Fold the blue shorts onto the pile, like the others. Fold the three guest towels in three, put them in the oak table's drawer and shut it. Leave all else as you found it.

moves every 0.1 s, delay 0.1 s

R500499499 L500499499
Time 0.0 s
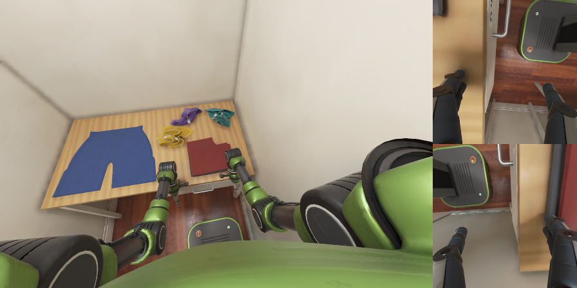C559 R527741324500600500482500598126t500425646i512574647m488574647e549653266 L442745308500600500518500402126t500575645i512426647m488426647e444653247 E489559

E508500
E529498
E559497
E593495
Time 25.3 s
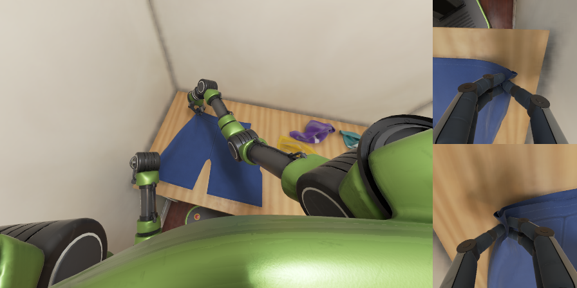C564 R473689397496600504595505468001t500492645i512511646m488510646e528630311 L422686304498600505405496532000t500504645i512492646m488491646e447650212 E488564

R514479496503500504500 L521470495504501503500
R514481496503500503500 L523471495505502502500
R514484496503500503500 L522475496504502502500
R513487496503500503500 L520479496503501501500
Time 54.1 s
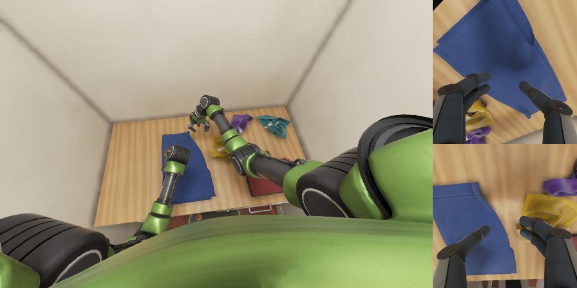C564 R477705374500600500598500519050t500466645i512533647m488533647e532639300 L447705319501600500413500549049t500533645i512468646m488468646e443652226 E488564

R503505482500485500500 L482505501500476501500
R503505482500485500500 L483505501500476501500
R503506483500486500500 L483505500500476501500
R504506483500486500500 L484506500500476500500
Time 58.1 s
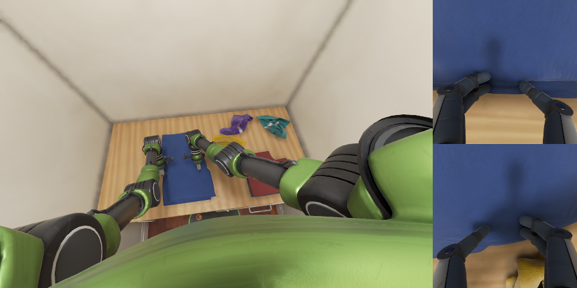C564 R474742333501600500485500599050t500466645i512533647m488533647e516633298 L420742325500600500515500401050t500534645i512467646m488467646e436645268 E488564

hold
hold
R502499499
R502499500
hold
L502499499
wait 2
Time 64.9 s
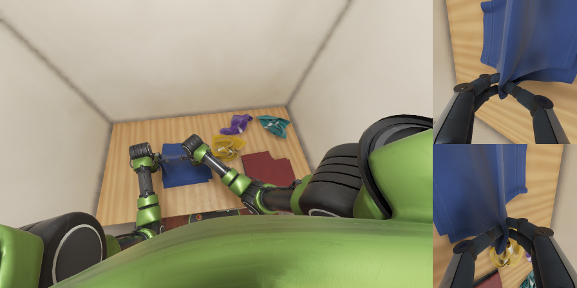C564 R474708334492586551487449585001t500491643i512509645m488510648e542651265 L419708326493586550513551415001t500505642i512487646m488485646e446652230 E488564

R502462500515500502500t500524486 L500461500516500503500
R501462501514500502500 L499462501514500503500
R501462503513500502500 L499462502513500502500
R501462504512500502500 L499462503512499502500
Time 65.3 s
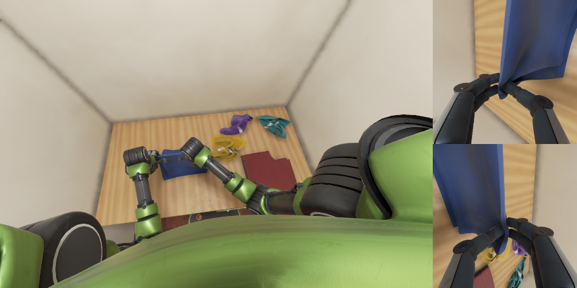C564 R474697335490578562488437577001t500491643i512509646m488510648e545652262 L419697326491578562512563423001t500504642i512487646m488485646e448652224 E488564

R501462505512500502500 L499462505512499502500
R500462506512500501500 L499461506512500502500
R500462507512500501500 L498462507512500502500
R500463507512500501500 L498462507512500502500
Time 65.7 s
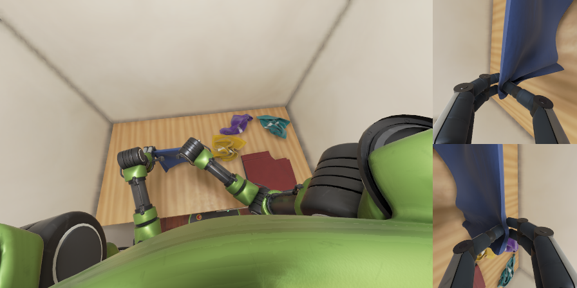C564 R474685337489569572489428568001t500491643i512509646m488510648e547652260 L419685328489569572511572432001t500504642i512487646m488485647e449651220 E488564

R500463508512500502500 L498462509512500502500
R500463509512500502500 L498462510512500502500
R500462511512500502500 L498462511512500502500t500478487
R499463511512500502500 L498463511512499502500
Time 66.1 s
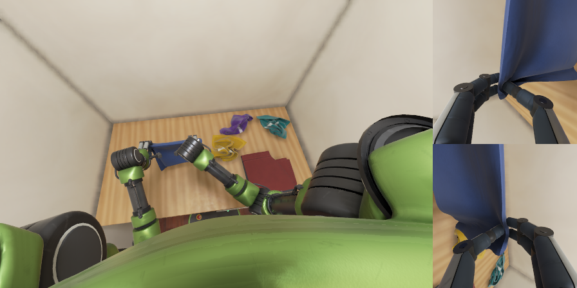C564 R473672340487558581491418557001t500491642i512510646m488510648e547652260 L418672332488558581509581443001t500504642i512487647m488485647e450651219 E488564

R499467510511500501500 L498467510511499502500
R499472508509500501500 L498472509509499502500
R500479506507501501500 L498479506507500501500
R500486505 L499485504505500501500
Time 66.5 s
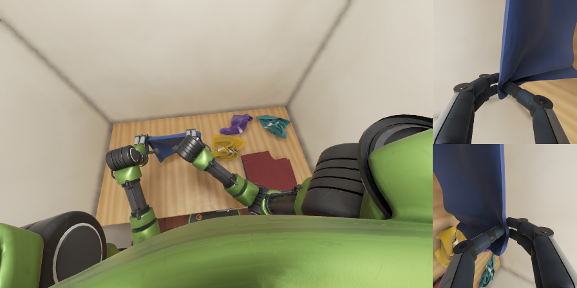C564 R473662343486549586492413549001t500492642i512510646m488510648e546652260 L418662335487549586508587451001t500504642i512487647m488485647e450651219 E488564

R501492503503500500500 L499492502m500523489
hold
hold
hold
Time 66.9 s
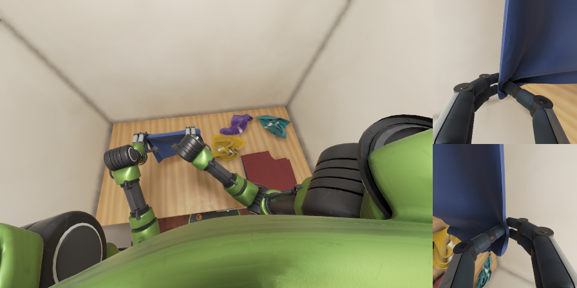C564 R473660344486547587492412546001t500492642i512510646m488510648e546652261 L418660336487547587507588453001t500504642i512487647m488485647e450651219 E488564

hold
hold
hold
hold
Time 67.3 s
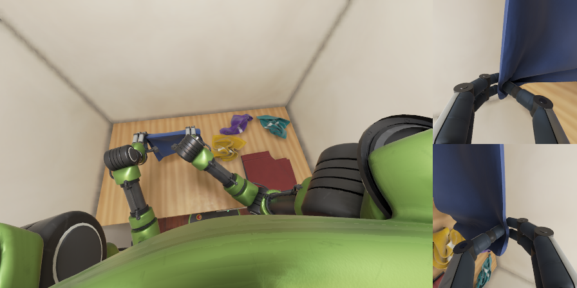C564 R473660344486547587492412546001t500492642i512510646m488510648e546652261 L418660336487547587507588453001t500504642i512487647m488485647e450651219 E488564

hold
B499498500
B495492499
B489483498
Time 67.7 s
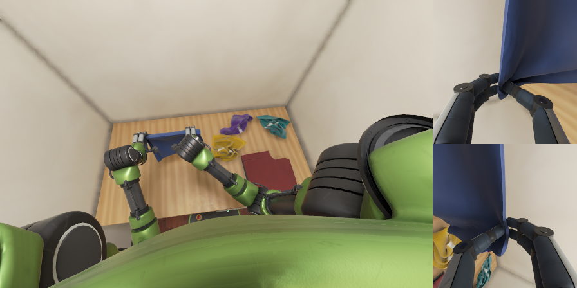C564 R473660344486547587492412546001t500492642i512510646m488510648e547652260 L418661335487547587507588453001t500504642i512487647m488485647e451651219 E488564

B483474497
B478465497
B473457496
B469451495
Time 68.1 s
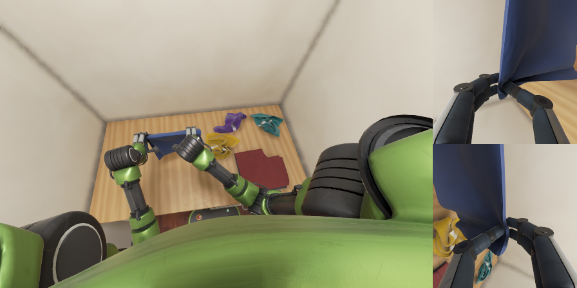C564 R474660343486547587492412546001t500492642i512510646m488510648e548652260 L419660335487547587507588453001t500504642i512487647m488485647e451651218 E488564

B466447494
B464444494
B463443494
B463443494
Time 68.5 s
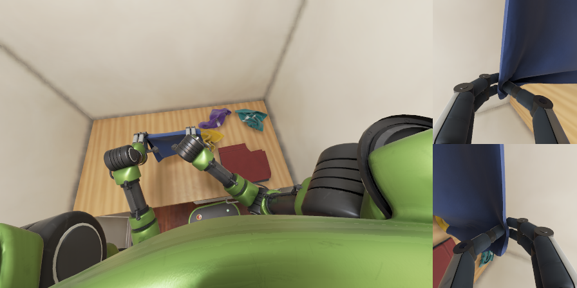C564 R473660344486547587492412546001t500492642i512510646m488510648e546652260 L418660335487547587507588453001t500504642i512487647m488485647e450651219 E488564

B463444495
B465446495
B469451495
B473457495
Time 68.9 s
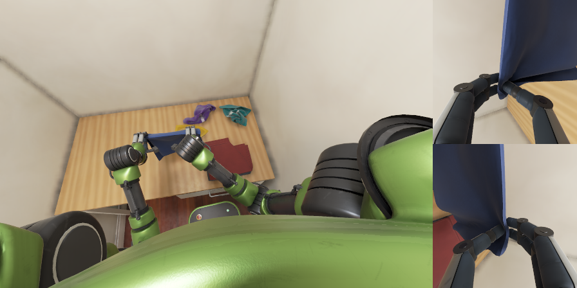C564 R472660344486547587493412546001t500492642i512510646m488510648e542652262 L417660336487547587507588454001t500504642i512487647m488485647e446651221 E488564

B477464496
B482472497
B488482498
B494491499
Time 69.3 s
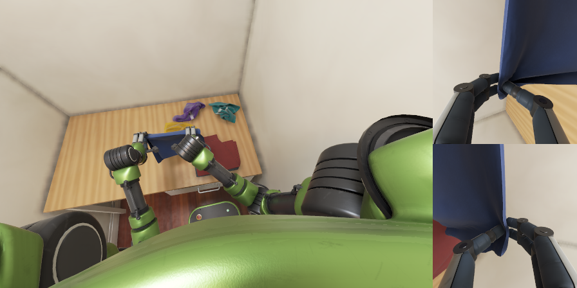C564 R472660344486547587493412546001t500492642i512510646m488510648e544652261 L417660336486547587507588454001t500504642i512487647m488485647e448651220 E488564

hold
hold
hold
hold
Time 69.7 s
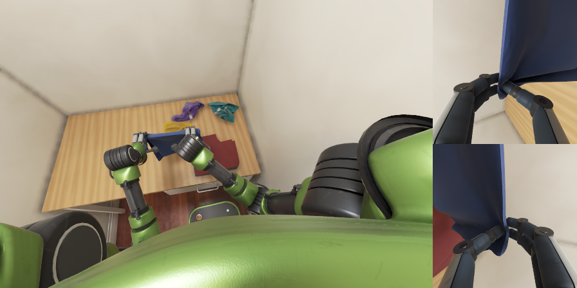C564 R473660344486547587492412546001t500492642i512510646m488510648e546652261 L418660336487547587507588453001t500504642i512487647m488485647e450651219 E488564

hold
hold
hold
hold
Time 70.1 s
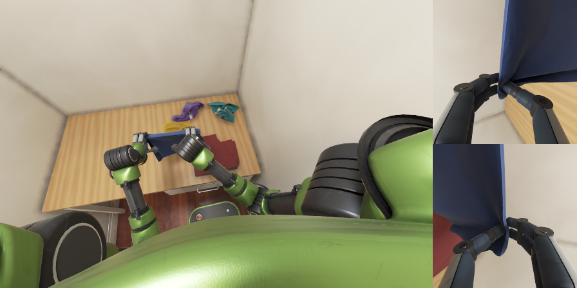C564 R472660344486547587492412546001t500492642i512510646m488510648e546652261 L418660336487547587507588453001t500504642i512487647m488485647e450651219 E488564

hold
R500499499500500500500 L500500499
hold
L501499498
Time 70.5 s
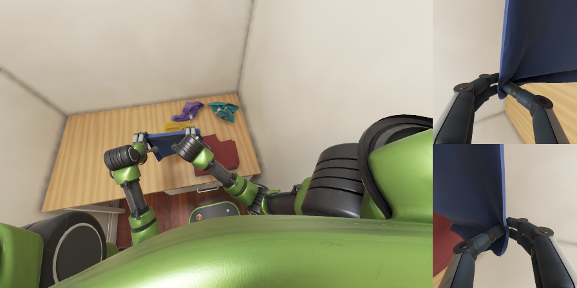C564 R473660344486547587492412546001t500492642i512510646m488510648e546652260 L418660335487547587507588453001t500504642i512487647m488485647e450651219 E488564

R502500499
hold
hold
hold
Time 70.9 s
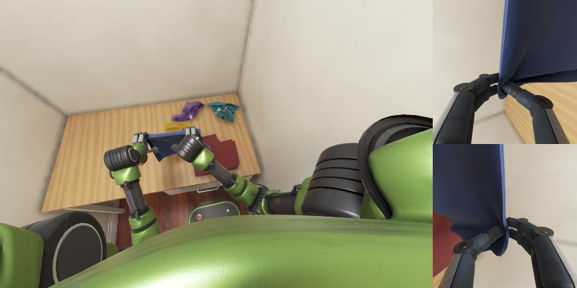C564 R473660344486547587493412546001t500492642i512510646m488510648e546652261 L418660335487547587507588453001t500504642i512487647m488485647e450651219 E488564

hold
hold
hold
hold
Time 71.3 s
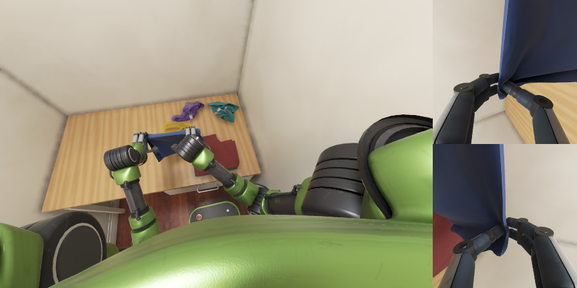C564 R473660344486547587493412546001t500492642i512510646m488510648e546652260 L418660335487547587507588453001t500504642i512487647m488485647e450651219 E488564

hold
hold
hold
hold
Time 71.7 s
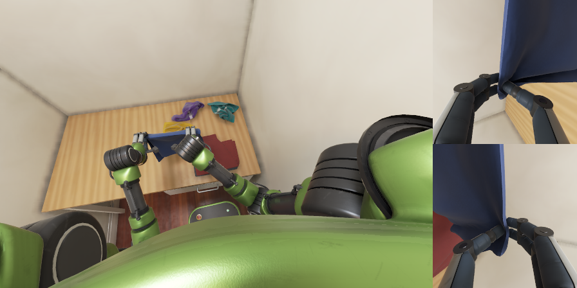C564 R473660344486547587493412546001t500492642i512510646m488510648e546652260 L418660335487547587507588453001t500504642i512487647m488485647e450651219 E488564

hold
hold
hold
R502500502 L501500502
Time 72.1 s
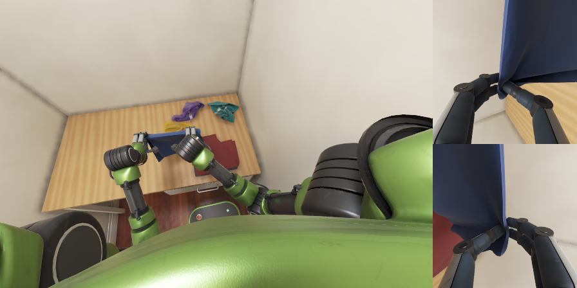C564 R473660344486547587493412546001t500492642i512510646m488510648e546652260 L418660335487547587507588453001t500504642i512487647m488485647e450651219 E488564

R503500505 L503500505
R506500511 L506500510
R509501517500499500500 L509500515
R513501525 L513500521500499500500
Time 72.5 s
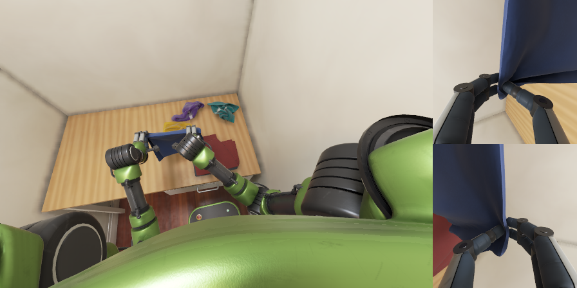C564 R474660347486547587492412546001t500492642i512510646m488510648e546652261 L419660338487547587507588454001t500504642i512487647m488485647e449651221 E488564

R517501531 L517500527
R519500535500499500500 L520500531500498500500
R521500536 L521500532
R522499535500499500500 L522500532
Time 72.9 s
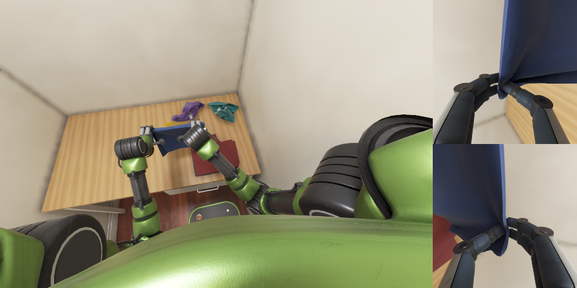C564 R478660355485547587492412546001t500492642i512510646m488510648e545652262 L424660345485547587508588454001t500504642i512487647m488485647e447652226 E488564

R522499534500499500500 L523500531500499500500
R523499534 L523499531
R523499533500498500500 L524499530500498500500
R524499532 L524500530
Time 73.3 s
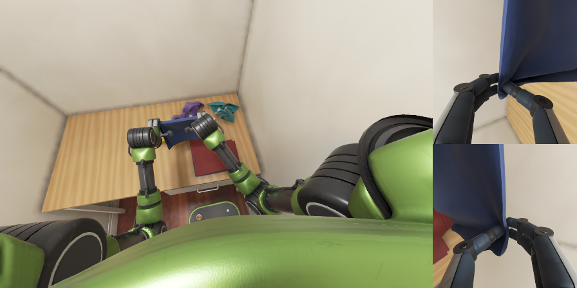C564 R486660368484547587491412547001t500492642i512510646m488510648e544651266 L432660356484547587509588454001t500504642i512487647m488485647e445652237 E488564

R524499532 L525500530500498500500
R525499531501499500500 L525500530
R525499531 L526500530500499500500
R526500530501499500500 L526500530500499500500
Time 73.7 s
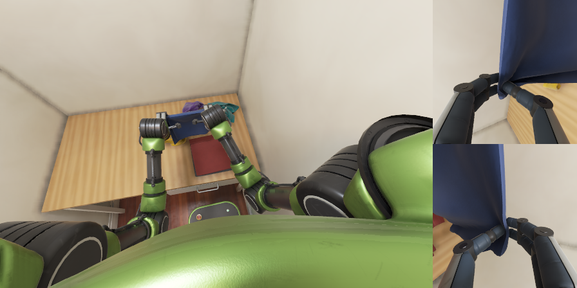C564 R493660378482547586491412546001t500492642i512510646m488510648e544651270 L439660366483547586510588454001t500504642i512487647m488485647e445651245 E488564

R526500529 L526500529
R527502528 L526502529
R528505527 L527505528
R528507527500500500500 L528508528
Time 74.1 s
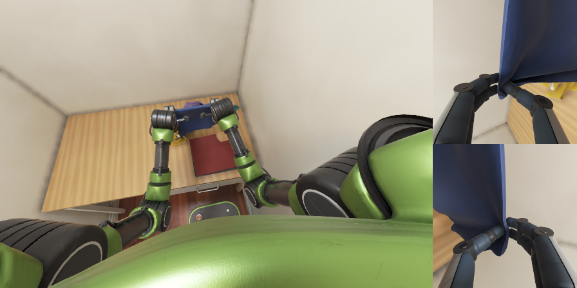C564 R501661387482547586490412546001t500492642i512510646m488510648e544650274 L447661375482547586510588454001t500504642i512487647m488485647e447650254 E488564

R528508526 L528510527
R526508523 L526510524
R522508519 L522509519
R517505513 L516506514
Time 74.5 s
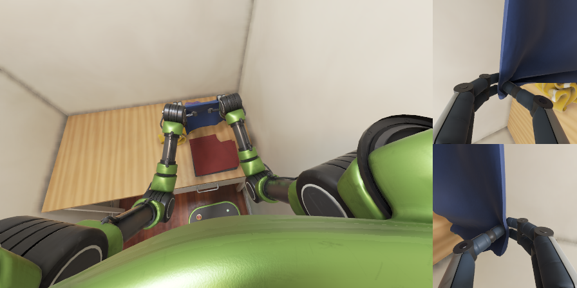C564 R508664394481547586490412546001t500492642i512510646m488510648e545649277 L454664382482547586510588454001t500504642i512487647m488485647e449648260 E488564

R511503508 L511504509
R506501503
hold
hold
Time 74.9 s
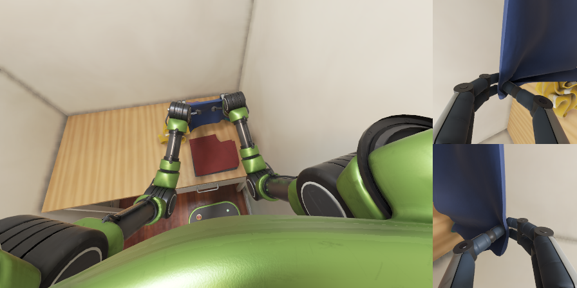C564 R512665397481547586490412546001t500492642i512510646m488510648e545649278 L458665385482547586510588454001t500504642i512487647m488485647e451647263 E488564

hold
hold
hold
hold
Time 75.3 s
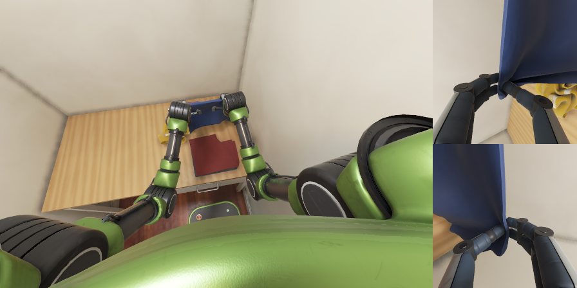C564 R512665398482547586490412546001t500492642i512510646m488510648e546649279 L458665385482547586510588454001t500504642i512487647m488485647e451647263 E488564

hold
hold
hold
hold
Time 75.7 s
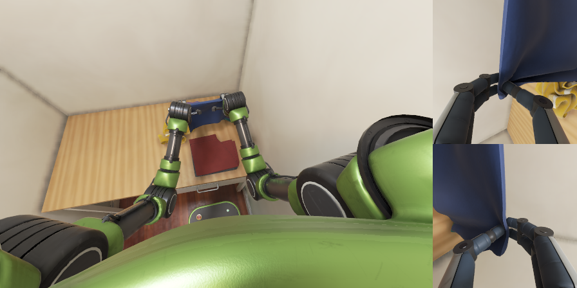C564 R512665398482547586490412546001t500492642i512510646m488510648e546649279 L458665385482547586510588454001t500504642i512487647m488485647e451647263 E488564

hold
hold
hold
hold
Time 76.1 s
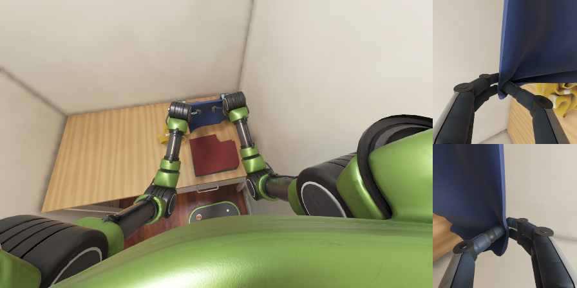C564 R512665398482547586490412546001t500492642i512510646m488510648e545649279 L458665385482547586510588454001t500504642i512487647m488485647e451647263 E488564

hold
hold
hold
hold
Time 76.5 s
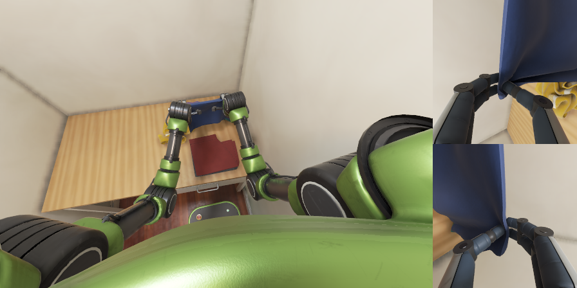C564 R512665398482547586490412546001t500492642i512510646m488510648e546649279 L458665385482547586510588454001t500504642i512487647m488485647e451647263 E488564

hold
hold
hold
hold
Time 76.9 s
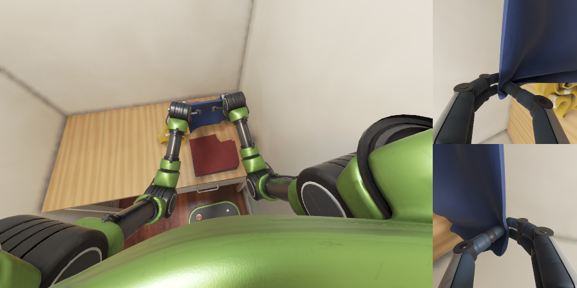C564 R512665398482547586490412546001t500492642i512510646m488510648e546649279 L458665385482547586510588454001t500504642i512487647m488485647e451647263 E488564

hold
hold
hold
hold
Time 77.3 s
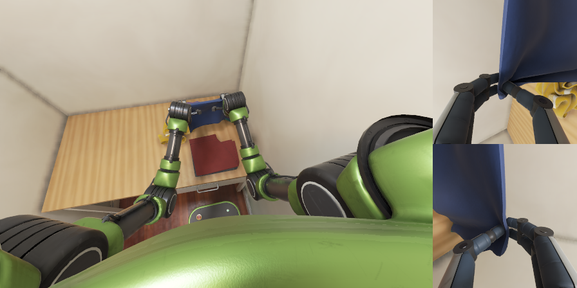C564 R512665398482547586490412546001t500492642i512510646m488510648e546649279 L458665385482547586510588454001t500504642i512487647m488485647e451647263 E488564

hold
hold
R501502498 L500501498
R501505497 L500505497
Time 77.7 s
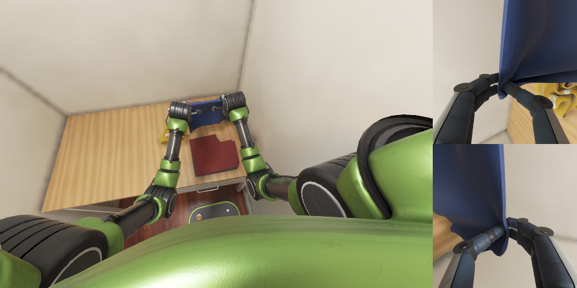C564 R512665398482547586490412546001t500492642i512510646m488510648e546649278 L458665385482547586510588454001t500504642i512487647m488485647e451647263 E488564

R501511494499500500500 L501511494
R502517491 L501517491499500500500
R503525486498500499500 L502525486498500500500
R504530482498500499500 L503530482497500500500
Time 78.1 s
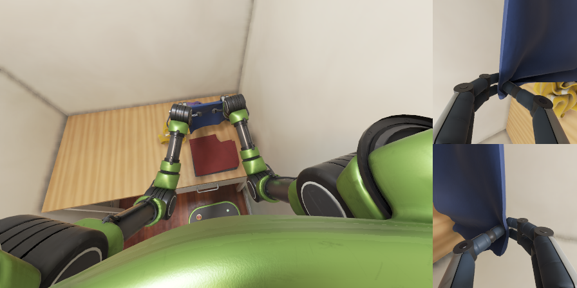C564 R512669396482548586490412547001t500492642i512510646m488510648e546649277 L459669384482548586510588453001t500504642i512487647m488485647e451647262 E488564

R504532478497500499500 L504532478497500499500
R505532475497500499500 L505532475497500499500
R506530473497500499500 L505531472497500499500
R507529470497500499500 L506530470497500499500
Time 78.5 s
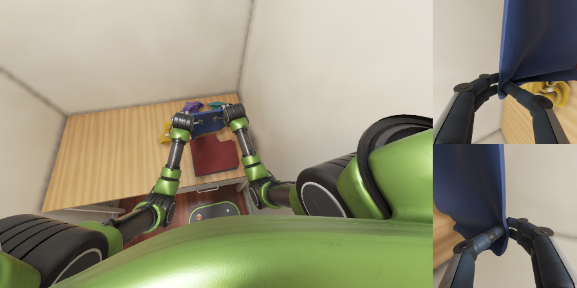C564 R514681389482551584489414550001t500492642i512510646m488510648e548651269 L460681377482551584511586450001t500504642i512487647m488485647e450650255 E488564

R507528468497500499500 L506528468497500499500
R507528468496500499500 L506528467497500499500
R507528468 L506527467497500499500
R507528468497500500500 L506527468497500500500
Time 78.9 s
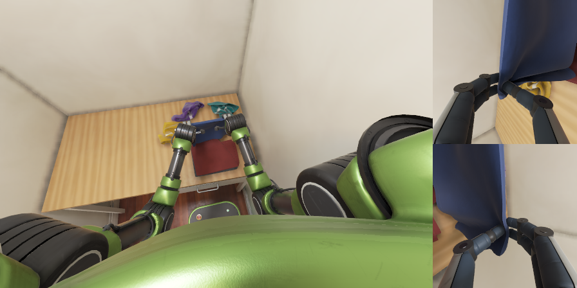C564 R516689380483554582488416553001t500492642i512510646m488510648e550652263 L462689368483554582511584447001t500504642i512487647m488485647e449651249 E488564

R507528467497500500500 L506528468497500500500
R507527467497500500500 L506528468497500500500
R507527467497500499500 L506528467497500499500
R507527468497500499500 L507528467497500499500
